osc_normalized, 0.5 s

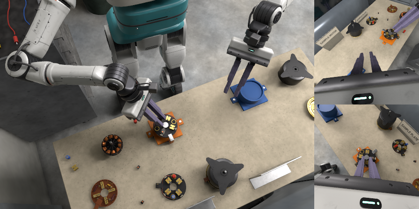R 480 -96 935, 34 41 -85, 77 -64 0, 16. L 474 156 1001, 49 -41 -77, -64 -77 0, 24. Base. Camera 747 -206 1788, -35 13 -93, 30 95 1

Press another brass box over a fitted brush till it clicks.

[-0.001, 0.002, -0.084, 0.000, 0.000, 0.000, 1.00, 0.000, 0.000, 0.000, 0.000, 0.000, 0.000, 0.63, 0.000, 0.000, 0.000]
